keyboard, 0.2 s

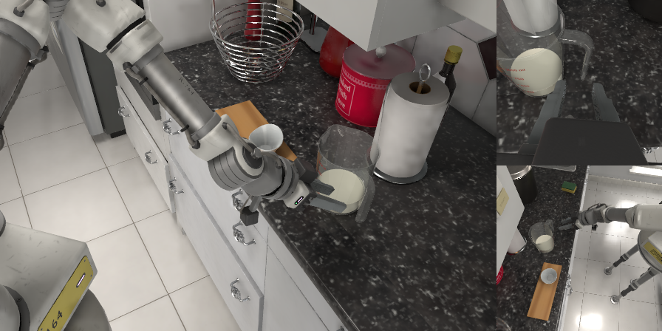R 158 627 550, 70 64 30, 38 1 -92, 32. Camera 1649, 1 71 71, 100 -1 0

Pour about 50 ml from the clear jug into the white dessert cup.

> d30 f8 w8 i1 e4 l1
